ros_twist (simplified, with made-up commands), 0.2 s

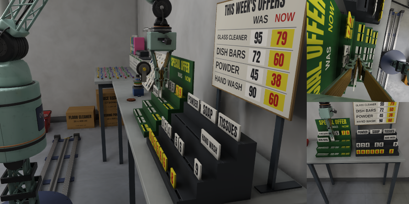R 716 -176 1014, -1 0 -100, -100 1 1, 4. Camera 430 -1290 1245, 21 94 -26, 98 -22 0

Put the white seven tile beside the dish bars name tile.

twist: {linear: {x: -0.001, y: -0.001, z: -0.012}, angular: {x: 0.00, y: 0.00, z: 0.00}}
gripper: {position: 0.000}
